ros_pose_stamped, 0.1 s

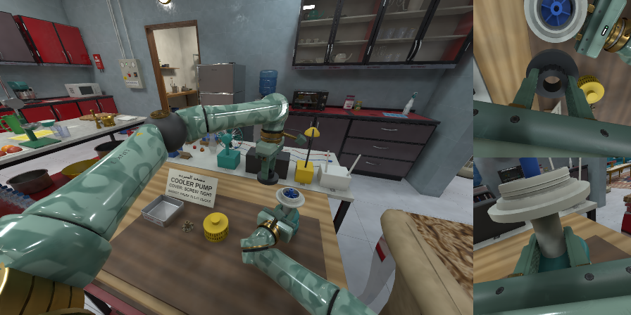R 623 136 95, 99 -11 -5, -11 -99 0, 33. L 606 220 228, 0 -1 -100, -100 2 0, 38. Base. Head 35 28. Camera 171 52 528, 73 50 -47, 57 -82 0
right_pose: {position: {x: 0.6234, y: 0.1356, z: 0.0948}, orientation: {x: 0.725, y: -0.040, z: 0.687, w: 0.037}}
right_gripper: {position: 0.0332}
left_pose: {position: {x: 0.6060, y: 0.2202, z: 0.2284}, orientation: {x: 0.700, y: -0.714, z: 0.004, w: 0.003}}
left_gripper: {position: 0.0379}
base: {forward: 0.0000, left: 0.0000, turn_left: 0.000}
head: {pan: 0.602, tilt: 0.489}

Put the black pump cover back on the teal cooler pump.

right_pose: {position: {x: 0.6240, y: 0.1351, z: 0.0907}, orientation: {x: 0.729, y: -0.040, z: 0.683, w: 0.036}}
right_gripper: {position: 0.0231}
left_pose: {position: {x: 0.6142, y: 0.1687, z: 0.2317}, orientation: {x: 0.760, y: -0.650, z: 0.004, w: 0.003}}
left_gripper: {position: 0.0280}
base: {forward: 0.0000, left: -0.0001, turn_left: 0.000}
head: {pan: 0.601, tilt: 0.491}
